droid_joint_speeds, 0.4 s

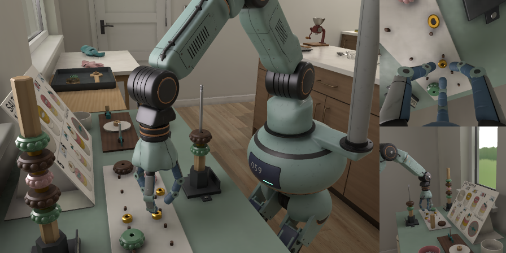R joints -15 31 89 -3 51 -91, 511 145 54, 0 0 -100, -31 95 0, 32, tips 0 -24 146, 21 12 147, -21 12 147. Torso joints 234. Camera 765 679 460, -49 -79 -37, -85 53 1

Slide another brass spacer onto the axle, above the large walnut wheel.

[0.00, 0.09, 0.03, 0.00, -0.12, 0.00, 0.77, 0.000, 0.000, 0.000, 0.000, 0.000, 0.000, 0.000, 0.000, 0.000, 0.000]
